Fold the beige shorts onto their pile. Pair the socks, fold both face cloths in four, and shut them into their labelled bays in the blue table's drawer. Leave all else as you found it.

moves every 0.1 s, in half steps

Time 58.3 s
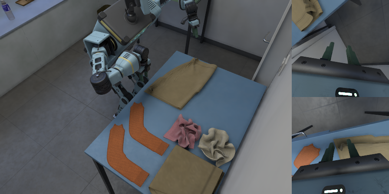C551 R487767508506600496557500582039e431719454 L585763612524593473479532592039e548715701

L503510514475478521500e476550527
L503512510475482521500
L502514504477486521500
L503518496479490520500
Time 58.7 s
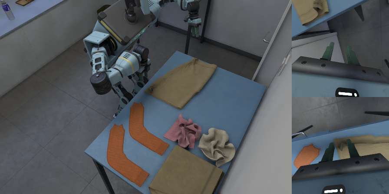C551 R487767508506600496557500582039e431719454 L586765615515590460463543582039e544727706

L501520490480492518500
Re502500499 L499524485484496516500e502576492
L497526477487502514500e510590481
L494528460485508515500e520592466
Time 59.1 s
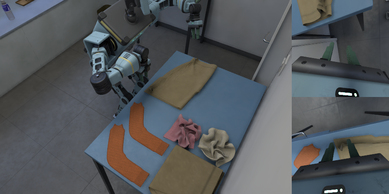C551 R487767508506600496557500582039e432719454 L586770613505586449453548574039e543738705

L492530447487512514500e525578459
L491526446490514510500e526560456
L487520443492516507500e526548456
L481516435492520507500e530544450
